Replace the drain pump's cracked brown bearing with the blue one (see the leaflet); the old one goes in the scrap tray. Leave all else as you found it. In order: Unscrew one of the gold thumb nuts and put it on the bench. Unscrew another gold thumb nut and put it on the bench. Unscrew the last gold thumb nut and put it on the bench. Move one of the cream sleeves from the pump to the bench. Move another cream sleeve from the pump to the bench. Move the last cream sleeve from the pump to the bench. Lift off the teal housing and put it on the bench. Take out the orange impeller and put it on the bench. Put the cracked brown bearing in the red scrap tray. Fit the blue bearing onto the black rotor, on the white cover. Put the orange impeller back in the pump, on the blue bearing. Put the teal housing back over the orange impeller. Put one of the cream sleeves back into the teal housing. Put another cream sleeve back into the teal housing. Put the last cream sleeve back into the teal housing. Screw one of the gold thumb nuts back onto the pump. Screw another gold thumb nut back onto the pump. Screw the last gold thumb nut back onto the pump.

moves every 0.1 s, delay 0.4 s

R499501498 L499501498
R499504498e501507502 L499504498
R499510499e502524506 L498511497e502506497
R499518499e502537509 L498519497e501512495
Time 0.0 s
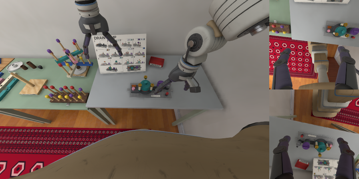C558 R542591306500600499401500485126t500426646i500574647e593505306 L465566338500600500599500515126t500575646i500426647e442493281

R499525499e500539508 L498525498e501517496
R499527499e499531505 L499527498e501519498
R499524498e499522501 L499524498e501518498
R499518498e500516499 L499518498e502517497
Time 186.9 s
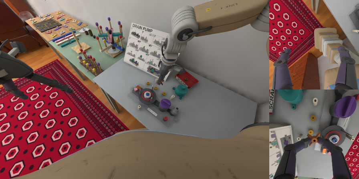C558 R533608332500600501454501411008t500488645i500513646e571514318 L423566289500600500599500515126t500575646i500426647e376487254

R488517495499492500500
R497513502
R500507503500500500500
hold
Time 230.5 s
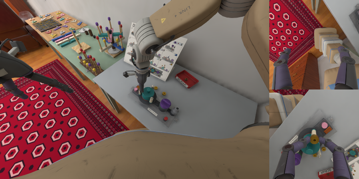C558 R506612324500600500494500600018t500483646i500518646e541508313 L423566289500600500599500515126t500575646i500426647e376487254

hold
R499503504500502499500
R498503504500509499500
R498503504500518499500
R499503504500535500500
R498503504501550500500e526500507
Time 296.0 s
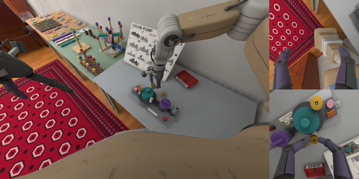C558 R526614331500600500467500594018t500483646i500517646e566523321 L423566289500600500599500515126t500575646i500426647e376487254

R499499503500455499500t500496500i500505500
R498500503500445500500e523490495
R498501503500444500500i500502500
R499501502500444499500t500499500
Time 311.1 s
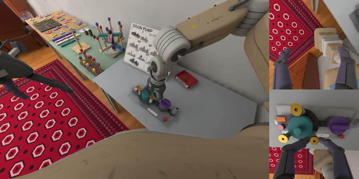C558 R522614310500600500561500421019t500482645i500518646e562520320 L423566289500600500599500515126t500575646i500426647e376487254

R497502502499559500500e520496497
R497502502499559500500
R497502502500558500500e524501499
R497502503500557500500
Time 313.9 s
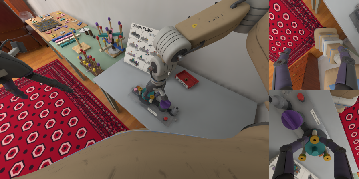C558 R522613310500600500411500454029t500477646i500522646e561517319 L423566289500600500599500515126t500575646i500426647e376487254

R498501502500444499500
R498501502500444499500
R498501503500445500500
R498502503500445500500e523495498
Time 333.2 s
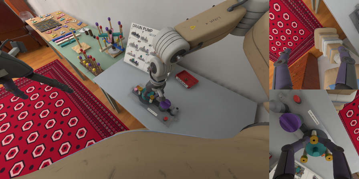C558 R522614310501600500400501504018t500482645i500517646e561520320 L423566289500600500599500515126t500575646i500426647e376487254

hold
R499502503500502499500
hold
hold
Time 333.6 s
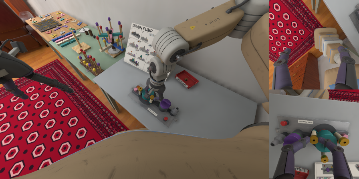C558 R522614310500600500433500574018t500482645i500517646e562522321 L423566289500600500599500515126t500575646i500426647e376487254

R499501502500498500500t500511496i500483494
R499501502500493500500t500504499i500494498
R499500503500474500500t500499500i500501500
R499499502500454499500t500497500i500503500
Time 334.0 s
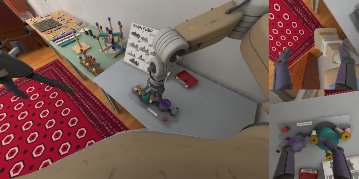C558 R522614310500600500437501577018t500482645i500517646e562522321 L423566289500600500599500515126t500575646i500426647e376487254

R499500502500445499500t500495500i500504500e521492497
R498501502500444500500
R498501503499443500500t500499500
R498501503500443500500t500499500i500502500
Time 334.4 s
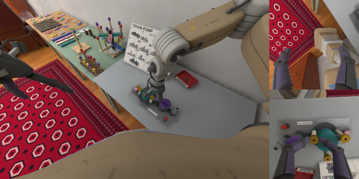C558 R522614310500600500418500558022t500481646i500519647e562521320 L423566289500600500599500515126t500575646i500426647e376487254

R498501503500443500500e521495497
R498501503500444499500
R498501503500443499500
R498502502500443500500
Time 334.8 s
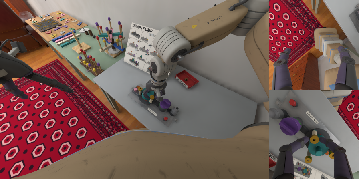C558 R522614310500600500403500477028t500477646i500522647e562519320 L423566289500600500599500515126t500575646i500426647e376487254

R499502502500444500500e522494497
R499501503500444499500
R498501503500444499500
R498501503500443499500
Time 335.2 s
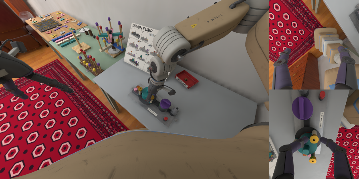C558 R522613310500600500453500412031t500476646i500524647e561517320 L423566289500600500599500515126t500575646i500426647e376487254

R499501503500443500500
R499502503499442500500e521494497
R498502502500443500500
R498501502500443500500
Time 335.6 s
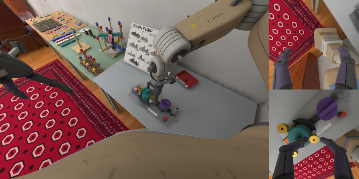C558 R522613310500600500533500406031t500476646i500524647e560515319 L423566289500600500599500515126t500575646i500426647e376487254

R499501503500444499500
R499501504500443499500
R498501503500443500500e521493497
R498502503500443500500
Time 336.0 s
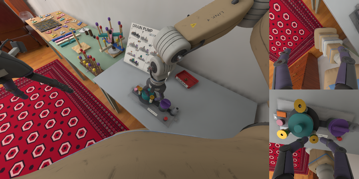C558 R522614310500600500593500463031t500476646i500524647e559513318 L423566289500600500599500515126t500575646i500426647e376487254

R499503502500443500500
R499504503500447500500
R499503503500468499500
R498502503500488499500
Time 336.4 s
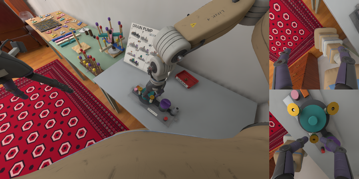C558 R522613310500600500589500545031t500476646i500524647e558511317 L423566289500600500599500515126t500575646i500426647e376487254

hold
hold
R499501503500501500500t500504501i500495500
R499501503499502500500
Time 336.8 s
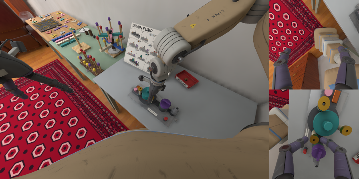C558 R522614310501600500547500588031t500476646i500524647e557511317 L423566289500600500599500515126t500575646i500426647e376487254

R498501503499503500500t500505500i500495500
R498502503500504500500i500497499
R498502503500505500500t500508497i500488496
R499501503500510500500t500513495i500480492
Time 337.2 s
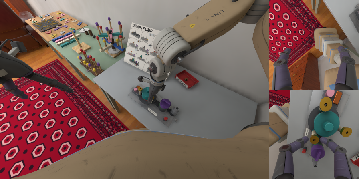C558 R522614310500600500547500588027t500478646i500522647e558511317 L423566289500600500599500515126t500575646i500426647e376487254

R499501503500529499500t500516493i500476489e524498500
R498501503500548499500i500477490
R498501502500557499500t500516493
R498501502500558500500t500516494e525501500
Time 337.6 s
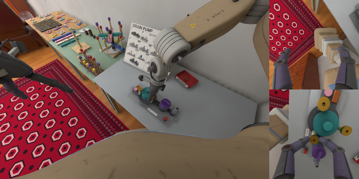C558 R522614310500600499553501585021t500481646i500519646e558512318 L423566289500600500599500515126t500575646i500426647e376487254

R498501503500557500500i500477490
R498501503500558500500
R498501503500558499500
R499501503500559499500
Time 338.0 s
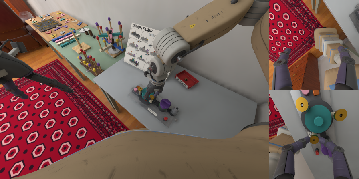C558 R522614310500600499595500530018t500482645i500517646e559513318 L423566289500600500599500515126t500575646i500426647e376487254

R499501503500558499500e525502500
R498501503500559500500
R498501503500559500500
R499501503500559500500
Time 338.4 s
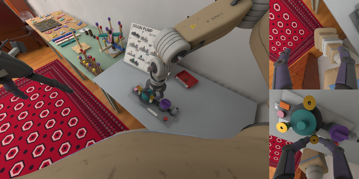C558 R522614310500600499585500447018t500482646i500517646e560515319 L423566289500600500599500515126t500575646i500426647e376487254

R499501503500558499500e524502500
R498501502499559499500
R498501503499559500500
R499501503500559500500e526503499
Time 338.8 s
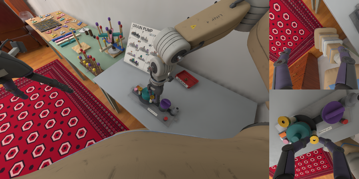C558 R522614310499600500514500401018t500482646i500517646e561517320 L423566289500600500599500515126t500575646i500426647e376487254

R498501502500558499500
R498501502500559499500
R498501503500559500500
R498501503500558500500e527504500
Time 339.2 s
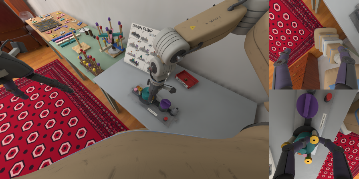C558 R522615310500600499433499426018t500482646i500517646e561519320 L423566289500600500599500515126t500575646i500426647e376487254

R499501503500558500500
R498502502500553500500e525501499
R498502502499534500500
R498501502499513500500
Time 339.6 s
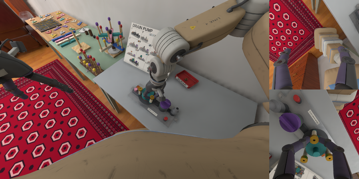C558 R522614310500600500400500504018t500482646i500517646e562521320 L423566289500600500599500515126t500575646i500426647e376487254

R498501503500503500500
hold
hold
R498501503500499499500t500512495i500483493
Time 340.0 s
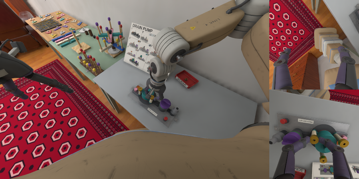C558 R522614310500600499421500561018t500482646i500517646e562521320 L423566289500600500599500515126t500575646i500426647e376487254

R498501503500498499500t500504499i500494498
Rt500499500i500501500
R499499503t500497500i500503500
R499490502t500495500i500505500
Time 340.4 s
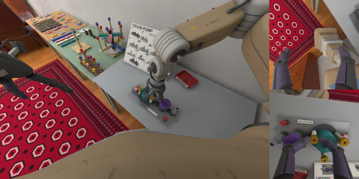C558 R522614310500600500421500561018t500482646i500517646e562521320 L423566289500600500599500515126t500575646i500426647e376487254

R498479502t500483500i500517500
R498469503500501500500t500482500i500519500e529471489
R499463503t500487500i500514500e531463485
R498467502499501500500e531470485
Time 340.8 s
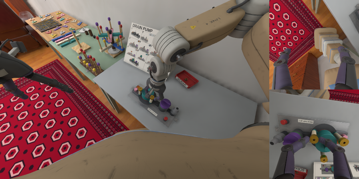C558 R522612310500600500420500560025t500479646i500520646e562520320 L423566289500600500599500515126t500575646i500426647e376487254

R498476503e530483489
R498488504499501499500
R498497504500501499500
hold
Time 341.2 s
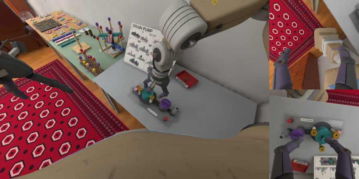C558 R522598310500600500421500561059t500462646i500537646e564507316 L423566289500600500599500515126t500575646i500426647e376487254

hold
hold
hold
hold
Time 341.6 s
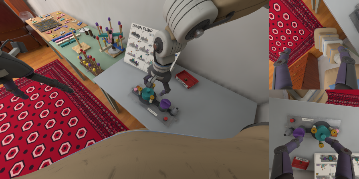C558 R522595310500600500421500562059t500461646i500538646e564505315 L423566289500600500599500515126t500575646i500426647e376487254

hold
hold
hold
hold
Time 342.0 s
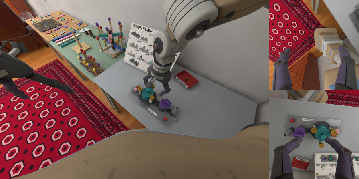C558 R522595310500600500421500562059t500461646i500538646e564505315 L423566289500600500599500515126t500575646i500426647e376487254

hold
hold
hold
hold
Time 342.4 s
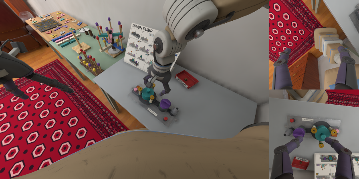C558 R522595310500600500421500562059t500461646i500538646e564505315 L423566289500600500599500515126t500575646i500426647e376487254

done
